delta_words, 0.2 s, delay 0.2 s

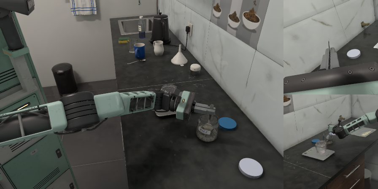R 238 499 612, 92 0 -39, -38 21 -90, 2. Camera 659, -2 56 83, 100 4 0

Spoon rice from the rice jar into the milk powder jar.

R right 14 up 25 away 30 tipnear 11 ccw 23 tipleft 2 close 2
